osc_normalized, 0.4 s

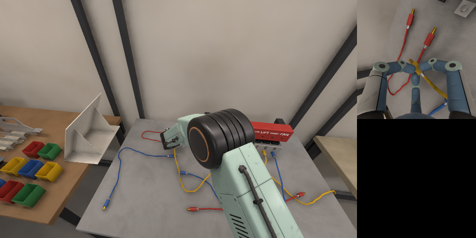R 614 323 903, 65 3 -76, -76 -2 -65, 12, tips 0 -11 129, 14 6 132, -14 6 132. Base. Camera 54 221 1565, 75 11 -66, 14 -99 0

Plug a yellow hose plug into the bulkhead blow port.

[-0.224, 0.413, 0.241, -0.001, -0.045, -0.339, 0.99, 0.000, 0.000, 0.000, -0.004, 0.003, 0.000, 0.001, 0.000, 0.000, 0.000, 0.000, 0.000]
